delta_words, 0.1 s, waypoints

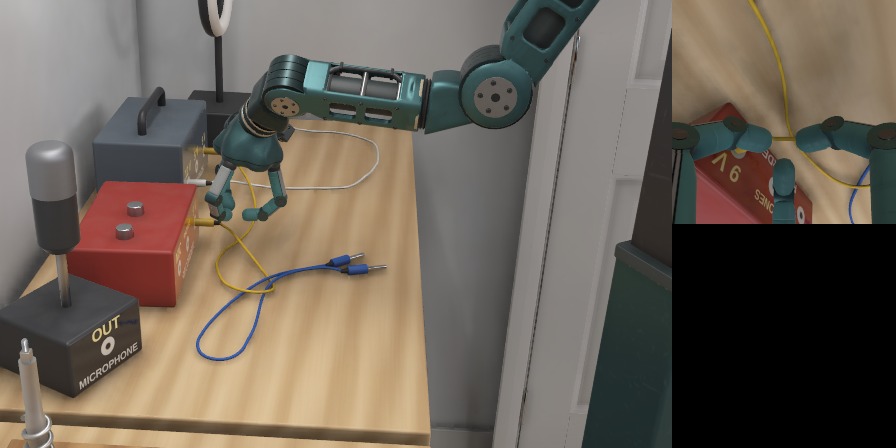R -133 598 1231, -22 98 -3, 47 8 -88, 23, tips 0 -20 136, 17 10 136, -17 10 136. Base. Camera 649, 1 44 90, 100 -3 0

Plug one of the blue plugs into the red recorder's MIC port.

R right 37 up 13 near 29 tipnear 16 cw 16 tipleft 16 open 1i500501500m500500500 B500500500
